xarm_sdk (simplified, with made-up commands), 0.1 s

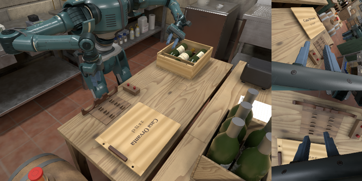R 285 -329 1006, 0 7 -100, -44 89 6, 32. L 407 135 1065, 24 -89 -37, -70 -43 57, 32. Base. Camera 886 -761 1537, -49 60 -63, 77 64 0
right.set_servo_cartesian([284.6, -329.3, 1005.6, 176.4, 1.7, -153.8])
right.set_gripper_position(246)
left.set_servo_cartesian([407.3, 134.7, 1064.7, 123.2, -46.9, -10.3])
left.set_gripper_position(246)
base.move(0.0, 0.0, 0.0)

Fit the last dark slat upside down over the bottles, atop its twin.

right.set_servo_cartesian([274.8, -326.3, 986.9, 176.8, 2.8, -139.7])
left.set_servo_cartesian([414.7, 107.3, 1075.5, 115.9, -53.0, -6.6])
